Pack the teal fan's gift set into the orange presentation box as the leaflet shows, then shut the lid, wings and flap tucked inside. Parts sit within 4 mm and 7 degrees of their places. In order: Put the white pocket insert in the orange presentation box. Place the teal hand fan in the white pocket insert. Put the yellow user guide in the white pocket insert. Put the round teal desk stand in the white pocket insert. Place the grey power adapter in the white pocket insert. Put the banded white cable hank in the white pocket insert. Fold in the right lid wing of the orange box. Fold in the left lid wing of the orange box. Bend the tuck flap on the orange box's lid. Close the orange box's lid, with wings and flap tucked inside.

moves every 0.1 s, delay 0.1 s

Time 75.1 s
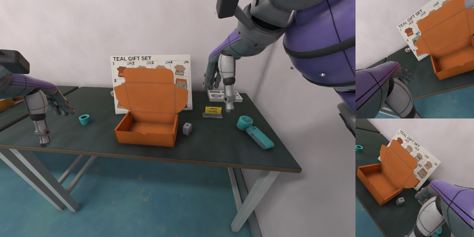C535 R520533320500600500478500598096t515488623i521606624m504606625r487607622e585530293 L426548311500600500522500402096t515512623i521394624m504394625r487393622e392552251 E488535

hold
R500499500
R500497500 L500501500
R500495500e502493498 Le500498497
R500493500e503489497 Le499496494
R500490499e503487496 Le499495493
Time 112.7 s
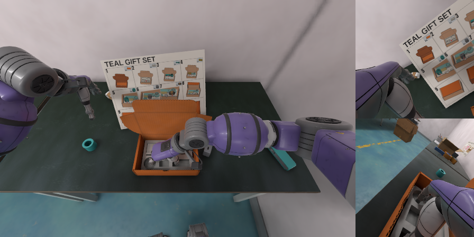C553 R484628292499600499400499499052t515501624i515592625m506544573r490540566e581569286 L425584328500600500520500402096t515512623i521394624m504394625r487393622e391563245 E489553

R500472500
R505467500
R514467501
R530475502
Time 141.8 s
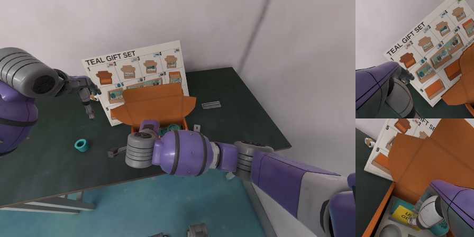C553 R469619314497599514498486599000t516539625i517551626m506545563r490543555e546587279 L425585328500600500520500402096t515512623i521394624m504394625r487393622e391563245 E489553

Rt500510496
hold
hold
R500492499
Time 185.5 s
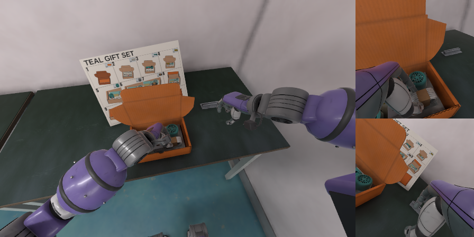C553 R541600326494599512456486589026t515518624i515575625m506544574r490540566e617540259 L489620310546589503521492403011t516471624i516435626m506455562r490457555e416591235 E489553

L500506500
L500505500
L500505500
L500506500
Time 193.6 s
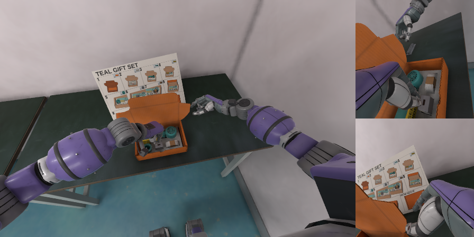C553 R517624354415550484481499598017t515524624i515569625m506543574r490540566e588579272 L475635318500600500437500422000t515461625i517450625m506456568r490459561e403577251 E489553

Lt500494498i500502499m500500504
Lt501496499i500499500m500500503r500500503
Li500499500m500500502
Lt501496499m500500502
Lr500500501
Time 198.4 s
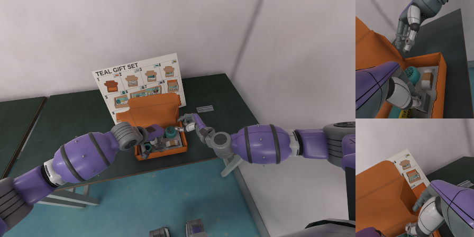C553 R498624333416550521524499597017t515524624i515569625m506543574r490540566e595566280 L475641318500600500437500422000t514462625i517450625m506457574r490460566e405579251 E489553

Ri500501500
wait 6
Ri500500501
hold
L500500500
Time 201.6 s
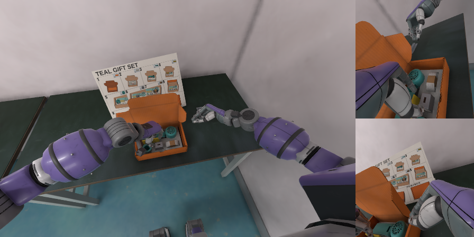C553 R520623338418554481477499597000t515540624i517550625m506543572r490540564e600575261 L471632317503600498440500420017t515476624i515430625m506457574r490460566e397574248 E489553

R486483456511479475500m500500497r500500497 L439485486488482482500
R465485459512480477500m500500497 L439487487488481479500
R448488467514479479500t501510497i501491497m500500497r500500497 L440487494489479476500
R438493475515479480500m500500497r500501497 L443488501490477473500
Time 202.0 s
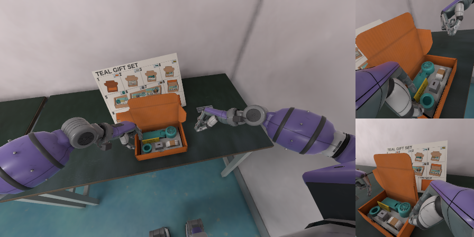C553 R514618321447581473450497587000t515540624i517550625m506544568r490540561e605565266 L449625312531594486462499408017t515476624i515430625m506457574r490460566e384563233 E489553

R432501483516479479500t501508498i501493498m500500497 L448490511493476471500
R433510490516479480500t501506499i501497499m500501499r500501500 L458495524497475470500
R438521496517479481500t501507498i501496499m500500502r500500502 L470501536499475471500
R447533502517479483500t502512496i502490496m500500501r500500501 L482506546501477473500
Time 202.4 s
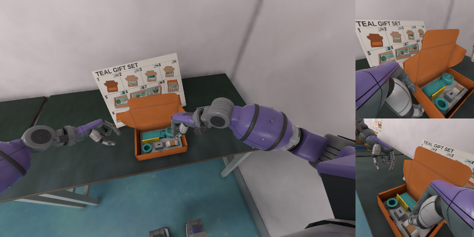C553 R488620315480596482426497567000t515540625i517551625m506544566r490542558e582578280 L430621318569573497495500400017t515476624i515430625m506457574r490460566e384565227 E489553

R462536506516483486500m500500499r500501499 L493507546502482478500
R480531507512488491500t501505499i500496499 L500507536502488486500
R491521504507493496500t500502500i499502501m500500502r500500502 L503504523501493492500
R498510502503497499500m500500505r500498505 L504502510501497497500
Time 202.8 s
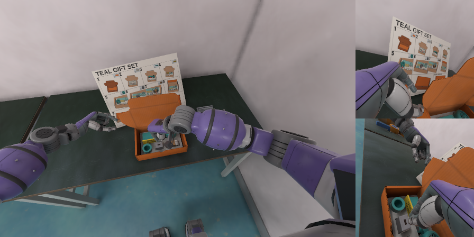C553 R475634318500600499413500549000t514539625i517549625m506544565r490542558e567582283 L427623335584551516518500402017t515476624i515430625m506457574r490460566e394576235 E489553

Rt501509497i501494498m500500506
Rt502512496i502489496m500500501r500499500
Rm500500497r500500497 L500500500
Rm500500497
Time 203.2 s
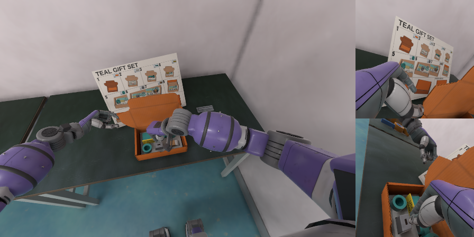C553 R475635318500600500412500548000t514541625i517551626m506544570r490540562e567583283 L428623337585550517519501402017t515476624i515430625m506457574r490460566e394577235 E489553

Rt502511496i502489496m500500497r500501497
R500501500m500500497r500501497 L501500500
R500506500 L507500501
R500512500i501489496m500500497r500501498 L513500502e499498502
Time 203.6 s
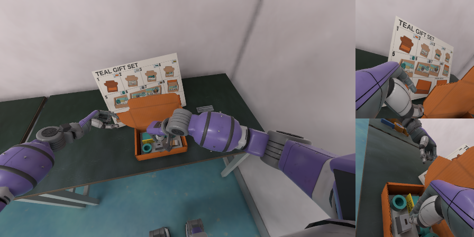C553 R475635318500600500412500548000t514542624i518551626m506544566r490541558e567583283 L428623337585550517519501402017t515476624i515430625m506457574r490460566e394577235 E489553

R500514500m500501498 L518500502
R499512500m500501498r500501499 L517499500
R500510500i501490496 L513500492
R500507500t502510497 L506500484
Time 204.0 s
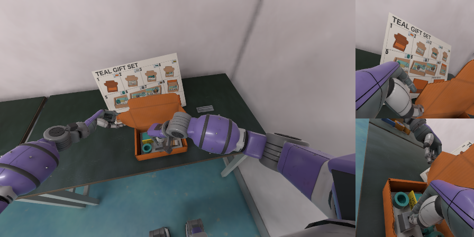C553 R475640318500600500412500548000t514541624i517551626m506545563r490542556e566584282 L435623337585550517519501402017t515476624i515430625m506457574r490460566e394576234 E489553

L504501479
Rt502511496i502489496 L505500479
R501504500 L509500481
L512500483
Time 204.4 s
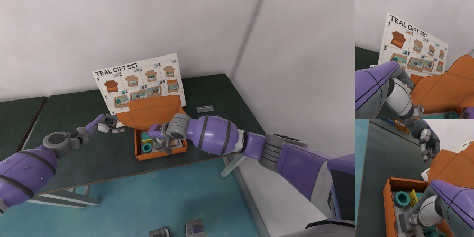C553 R475641318500600500412500548000t514542624i518551626m506545563r490543556e566584282 L437623329585551517519501402018t515476624i515429626m506457574r490460566e391575227 E489553

L516500486500499499500
L518501488500497500500i501505499
L519501492500493500500i501506499
L519500495500488500500i501507499
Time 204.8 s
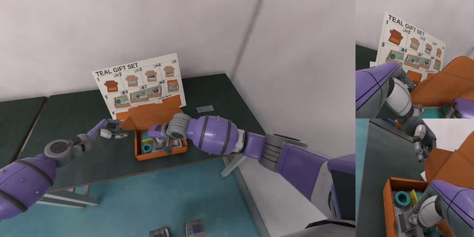C553 R475641318500600500412500548000t514541624i518551626m506545563r490543556e566584282 L442623324584551521523501403019t515476624i514427626m506457574r490460566e389573223 E489553

L520499498500485499500i501507499e484473519
L519499499501483499500e489477524
L520501499500481499500i502508499
L518501499499482500500
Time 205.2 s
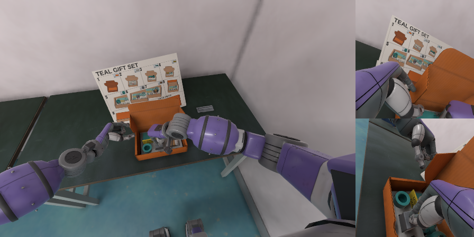C553 R475641319500600500412500548000t514541624i518551626m506545563r490543556e566584282 L449623324577550540545502411018t515476624i514429625m506457574r490460566e385566231 E489553

L515501501499486500500
L508501502500493500500i501504500
L504501502i500502500
L502500502500500500500
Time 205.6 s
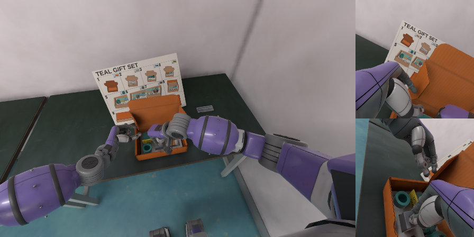C553 R475641319500600500412500548000t514542624i518551626m506545563r490543556e566584282 L453623324570550552559501419015t515476624i516435625m506457574r490460566e387568233 E489553

Li500499500
L501500501
Li500498500
Li499498501
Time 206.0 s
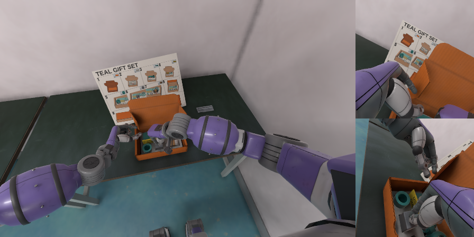C553 R475641319500600500412500548000t514542624i518551626m506545563r490543556e566584282 L453623324570550552559501419015t515476624i516434625m506457574r490460566e387568233 E489553

L498500501500503500500i499498501
L493500501500508500500i499497501
L487499501500514500500
R500503500 L482499501501520500500
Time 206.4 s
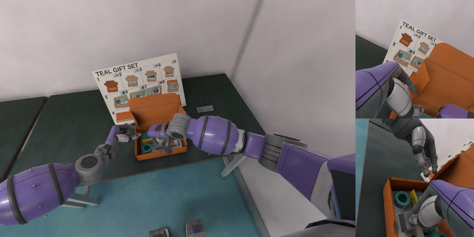C553 R475641319499600500412499548000t514542624i518551626m506545563r490543556e566584282 L452623324573550547553501415016t515476624i515432626m506456574r490460566e385566232 E489553

R500500500 L482499501500521500500i500498500
R501496500 L481503501498515501500
R501491500 L482503501499510501500
R501488500 L482502502500508500500
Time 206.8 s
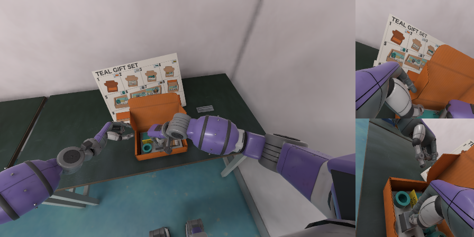C553 R475640318500600500412500548000t514542624i518551626m506545563r490543556e567584282 L445623324582550527531500405017t515476624i515430626m506456574r490460566e389574223 E489553

R500485499500502500500 L480499502500507500500
R500479499501505500500 L472498503500507500500i500501499
R500471499502511502500 L470495505502509501500
R501464500503521504500e501505494 L480485512506514503500
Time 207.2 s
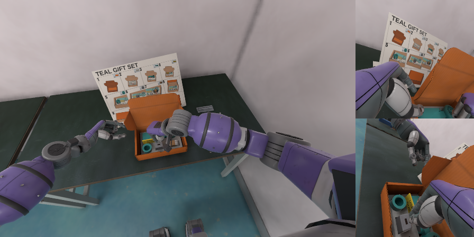C553 R475632318499600501415499552000t514542624i518551626m506545563r490543556e568584282 L435623324584551518520500402017t515476624i515431625m506456574r490460566e392578222 E489553

R501456504504529505500 L493478521509519505500
R499446509506534506500 L500481527510522505500
R497440511507536505500 L502489527510521504500
R496440512508535504500 L503497520508516503500
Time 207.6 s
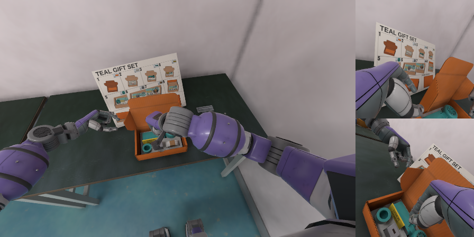C553 R475613321493599509443489582000t514542624i518551626m506545563r490543556e561587280 L432616332584554502493513401017t515476624i515431625m506456574r490460566e397578239 E489553

R496448510507530503500 L502502511505510502500
R496460507505523501500e463495511 L501502504503505501500
R497476503503514500500e475494509
R498489502 L500500500
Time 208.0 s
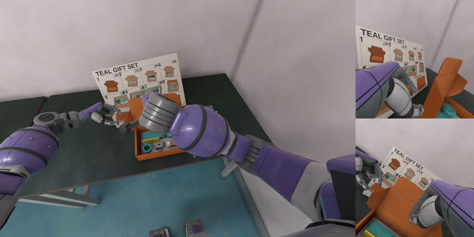C553 R474594325495598519478480596000t514542624i518551626m506545563r490543556e547586284 L432616336583556495480520404017t515476624i515431625m506456574r490460566e400577247 E489553

R500498500501502499500
R500500500
R499500500500500500500
Rt503510497i500496498
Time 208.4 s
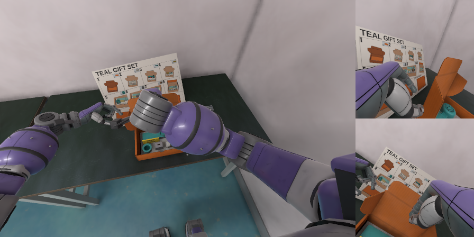C553 R473592325496598521481479596000t514542624i518551626m506545563r490543556e546586284 L432616336583556495480520404017t515476624i515431625m506456574r490460566e400577247 E489553

R500500500t519516494i498516503m500496510r500499503
Rt538528485i499551499m498509545r500497527
Rt544539472i504576482m497556562r497525559
Rt529541463i508574469m498603535r493579554
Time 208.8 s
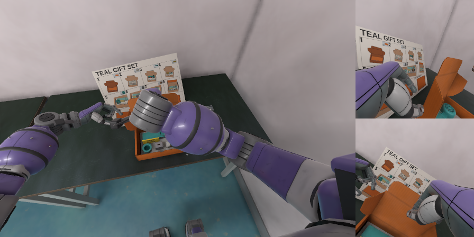C553 R473592325496598521481479596000t542560617i516583629m506542591r491538571e546586284 L432616336583556495481520404017t515476624i515431625m506456574r490460566e400577247 E489553

Rt505538463i509545472m500600496r493601518
Rt497524475i506518484
Rt494511489i503504494r499531483
Rt495503498i501502497m500506494r499510491
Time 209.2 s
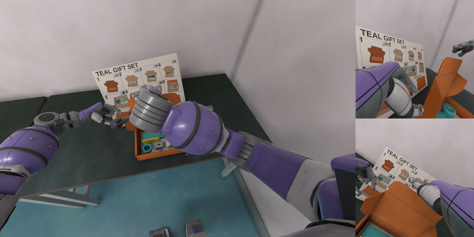C553 R473592325496598521481479596029t559602576i526642599m504650606r483636606e546586284 L432616336583556495481520404017t515476624i515431625m506456574r490460566e400577247 E489553

R500504500t497502499r499506494
R500511501r500505495
R500517502r500503497
R500520501t499500500
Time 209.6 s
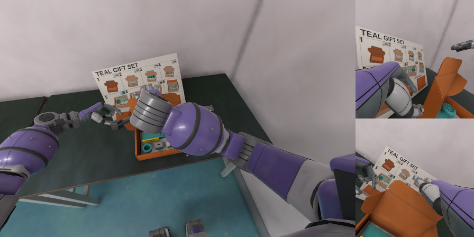C553 R473595325496598521481479596030t556604574i526644596m504654602r482644598e547587283 L432616336583556495481520404017t515476624i515431625m506456574r490460566e400577247 E489553

R501519496t501499500
R503513487t500500501
R504505481
R504503478
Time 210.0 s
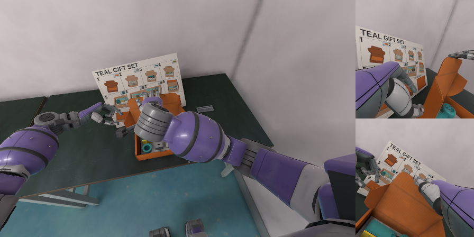C553 R474601322496598521481479596030t556604574i526644596m504654602r482645597e550590279 L432616336583556495481520404017t515476624i515431625m506456574r490460566e400577247 E489553

R504504477i500500501e504505493
R504504477e504504493
R505505478e504505492
R505506478i501499500e504505490
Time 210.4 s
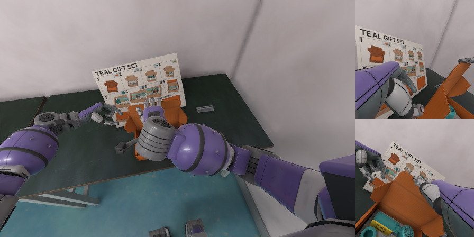C553 R476602313496598521481478596030t556604575i526645596m504654602r482645597e552592275 L432616336583556495481520404017t515476624i515431625m506456574r490460566e400577246 E489553

R504508478i501498502r500499501
R504509479i501498501
R503513481
R503517484i500499501
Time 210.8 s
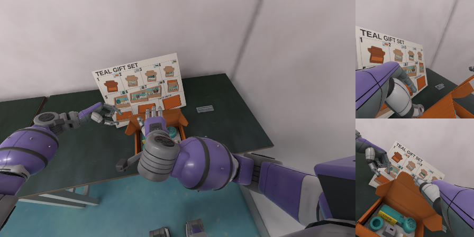C553 R477605304495598522482478596030t556604575i527643597m504654602r482645598e554595270 L432616336583556495481520404017t515476624i515431625m506456574r490460566e400577247 E489553

R503521487i500500499
R502523490i501498501
R502525493i501498501
R501526496i501498501e506501494
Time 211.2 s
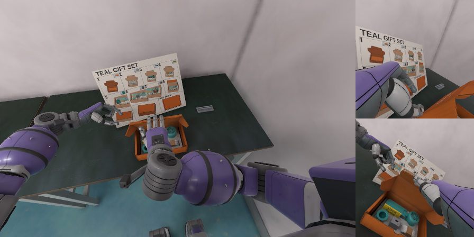C553 R478612299495597523482476595031t556604575i526645595m504654602r482645597e557596266 L432616336583556495481520404017t515476624i515431625m506456574r490460566e400578247 E489553

R501526500i501498501e505500497
R499523506i501499499e503499500
R499520510i501499499r500499502
R498514515i501501496
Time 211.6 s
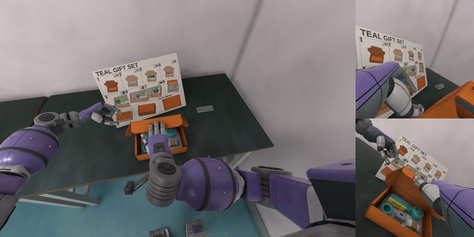C553 R478620299495597524482476595031t556604575i527644597m504657598r482645596e559596265 L432616336583556495481520404017t515476624i515431625m506456574r490460566e400577247 E489553

R498511516i501502495m500496505
R498507511i500503494m500495506r500500499
Ri499500500m500492510r500499501
Ri499500502m500490512r500500499
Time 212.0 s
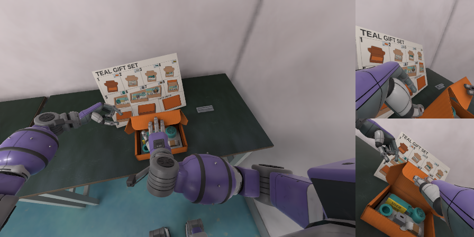C553 R477622304495597524481476595034t556604575i528646592m504660592r482646597e559596266 L432616336583556495481520404017t515476624i515431625m506456574r490460566e400577247 E489553

Rm500488515r500498502
R501500500i500498503m500487516
R501492498m500486516r500500501
R501482497m500487515
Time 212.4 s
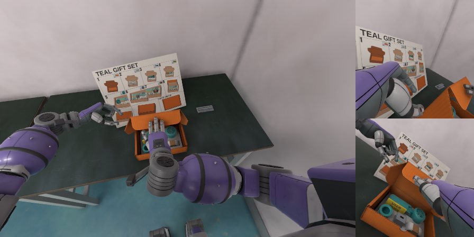C553 R478621303495597524481476595032t556604575i527644596m505657598r482644598e559596266 L432616336583556495481520404017t515476624i515431625m506456574r490460566e400578247 E489553

R500473502m500489511e490497511
R500469503r500501499e488495514
R501469496m500495505r500502498
R505472493498499502500m500496504
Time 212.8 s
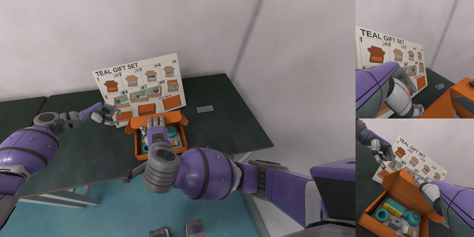C553 R478610303496598522481478596026t556604575i527643597m505646609r482645597e555595270 L432616336583556495481520404017t515476624i515431625m506456574r490460566e400577246 E489553

R513475503497495508500m500504496
R523482522496490515500m500508492
R532491540494486521500m500509491e583469501
R536500550493484525500e588461491
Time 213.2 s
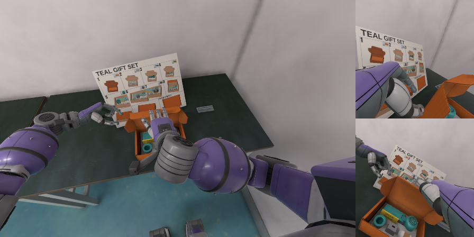C553 R484601307480597516475479595028t556604575i527643597m505650606r482646597e573589271 L432616336583556495481520404017t515476624i515431625m506456574r490460566e400577247 E489553

R539509555491483526500e579455488
R536515551491485524500m500501499e557456495
R529512542494490519500
R521510531496494513500
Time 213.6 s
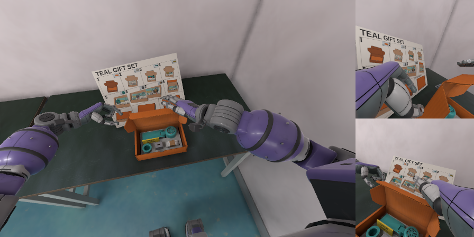C553 R496605326449586497461480590030t556604575i527643597m505653602r482646597e597572269 L432616336583556495481520404017t515476624i515431625m506456574r490460566e400577247 E489553

R515510522496495509500
R513510520496495508500
R514511521496496508500
R516512523495496508500e495500508
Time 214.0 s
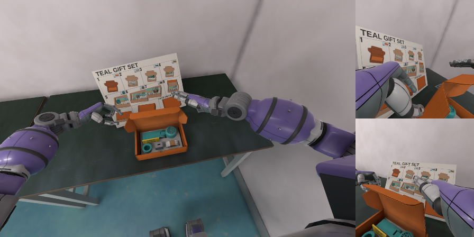C553 R502608335439578488456479587030t556604575i527643597m505654602r482646597e600564275 L432616336583556495481520404017t515476624i515431625m506456574r490460566e400577247 E489553

R517513525494494509500e485518502
R515514525493492511500e474530500
R515513525494492512500e468529506
R515513523493492511500
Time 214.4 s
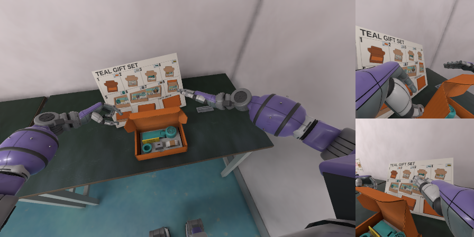C553 R508613345430567475451481585030t556604575i527643597m505654602r482646597e591573276 L432616336583556495481520404017t515476624i515431625m506456574r490460566e400577247 E489553

R514512522493493510500
R509508515495495507500
R503504506498498503500
R501501501
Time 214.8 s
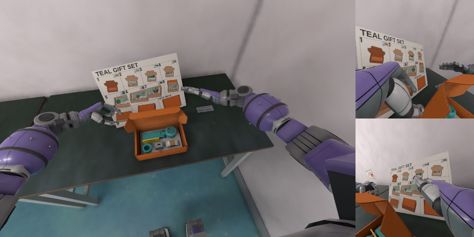C553 R513617351425556464446481582030t556604575i527643597m505654602r482646597e581576282 L432616336583556495481520404017t515476624i515431625m506456574r490460566e400577246 E489553

hold
hold
hold
Ri499500501
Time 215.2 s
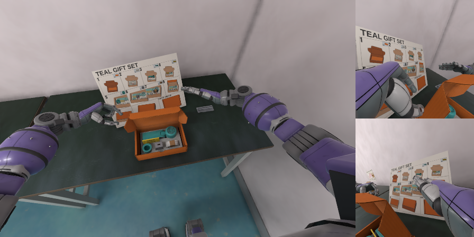C553 R513617352425556464446481582030t556604575i527643597m505654602r482646597e581576282 L432616336583556495481520404017t515476624i515431625m506456574r490460566e400577246 E489553

Rt512491505i497495507m499490509r500499501
Rt523466521i494487513m499452524r501474519
Rt513435539i491471522m500407507r504423518
Rt477413545i491471519m502405468r507400482
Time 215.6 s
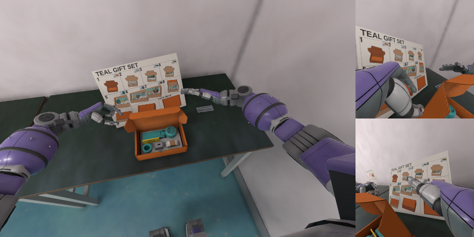C553 R513617352425556464446481582027t576575594i521630610m504604625r484615618e581576282 L432616336583556495481520404017t515476624i515431625m506456574r490460566e400577247 E489553

Rt444417531m503439449r507424452
Rt449444512i497488506
Rt467471499i500494503
Rt488488497i500496502r500499493
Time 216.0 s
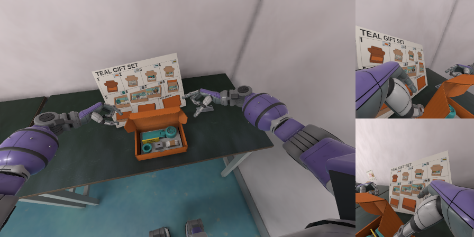C553 R513617352425556464446481582068t522493625i515608623m506544575r490540571e581576282 L432616336583556495481520404017t515476624i515431625m506456574r490460566e400577247 E489553

Rt493495498r500501495
R498500500t496506501i499495502 L502500500
R493500498t498513501i500490502 L507500501
R489500497t499515501i500488502 L511500501
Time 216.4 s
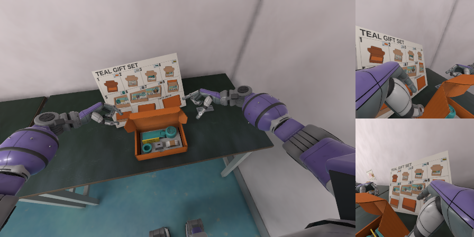C553 R512617351425556464446481582062t515495624i515600625m507543574r490540566e581577282 L433616336583556495481520404017t515476624i515431625m506456574r490460566e400578246 E489553

R487500496501500501500t500512500i500490500 L513500501
R487500496t500510500 L514500501501500500500
R488500496t500512500 L513500501
R488500496501500500500t500513500i500495499 L513500500501500500500
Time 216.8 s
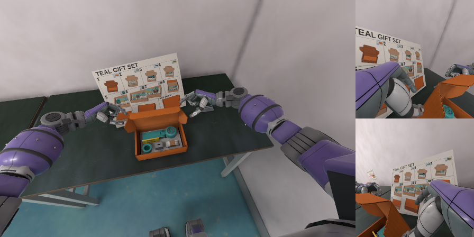C553 R507617350425556465446479582042t515510625i515590626m507543574r490540566e580578281 L439616337583556495480521404017t515476624i515431625m506456574r490460566e402579246 E489553

R488500495t500511500i500490500 L513500500
R488500494501500500500t500509500i500489500 L513501499501500500500
R489500493501500500500t500507500i500489500 L513500498502500501500
R490501491502500500500t500501500i500488500 L513501496502500501500
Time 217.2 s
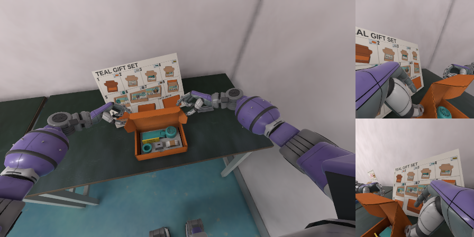C553 R502617348425556465446478581024t515521625i515578626m507543574r490541566e580579280 L444616336582557496480522404017t515476624i515431625m506456574r490460566e402581244 E489553

R490501489504500501500t500502500i500494500 L513501494503500500500e498503492
R493502487506500501500t501499500 L511502490506500501500e498504487
R499503483509500502500t501506499i500495499m500500499r500500499 L508503484509500502500i500500501
R503504480511500503500t502510498i501490498m500500497r500500497 L506505480511500502500
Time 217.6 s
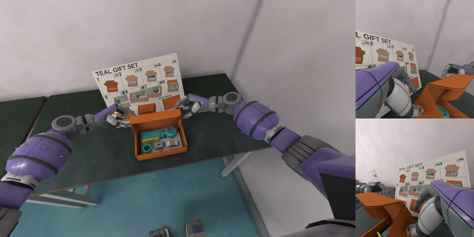C553 R500617343424558470446471579020t514523624i515571626m507543574r490541566e582582275 L448617333581559501480529407017t513476624i515431625m506456574r490460566e402582239 E489553

R504508478512500503500t502511498i501490498 L505507479512500502500t503499501
R503509480512500502500t501498501i500502501m500500501r500500501e506510477 L504508480513500502500
R502511480512500502500t501495501e503510477 L504511481513500502500
R503513481512500503500t501494501i499503501e499512477 L504512482512500502500
